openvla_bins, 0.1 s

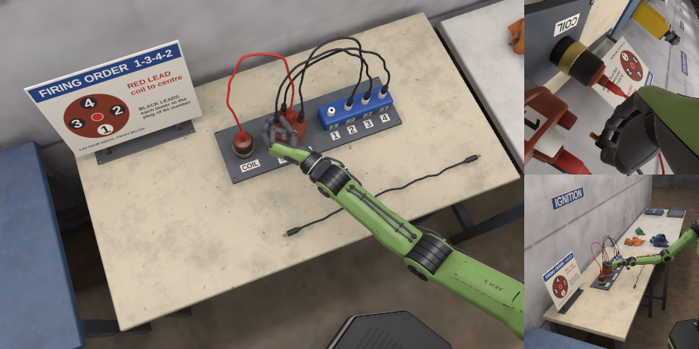R 39 -142 1186, -19 -94 29, -98 18 -5, 10, tips 15 34 123, 24 59 125, 7 59 125, -10 43 56. Base. Camera 1242, 0 -32 -95

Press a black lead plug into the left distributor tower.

128 129 132 128 128 128 0 128 128 128 128 128 128 128 128 128 128 128 128 128 128 128
